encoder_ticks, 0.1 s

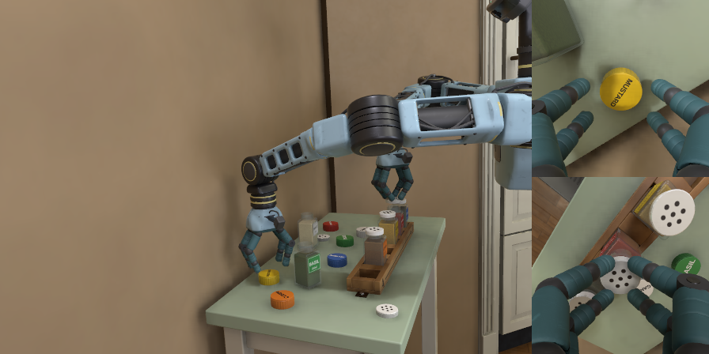R joints 105 36 -105 120 98 -79 41, 378 -82 138, 0 0 -100, 76 64 0, 10, tips 20 -12 129, 19 14 129, -19 15 130, -19 -14 130. L joints 95 30 -118 56 -71 71 72, 601 269 49, 0 0 -100, 64 77 0, 55, tips 18 36 131, 19 -36 131, -19 -36 131, -19 36 131. Torso joints 708. Base. Camera 135 1168 420, 45 -88 -17, -90 -44 -7
3248,2456,858,3410,3162,1149,2519,10,20,-12,129,19,14,129,-19,15,130,-19,-14,130,3124,2394,702,2690,1235,2853,2865,55,18,36,131,19,-36,131,-19,-36,131,-19,36,131,708,0,0,2048

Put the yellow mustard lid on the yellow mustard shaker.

3239,2453,851,3409,3151,1156,2522,0,19,-1,125,19,-3,121,-19,-4,121,-19,3,121,3098,2381,703,2663,1235,2837,2854,47,18,31,131,19,-31,131,-19,-31,131,-19,31,131,708,0,0,2048
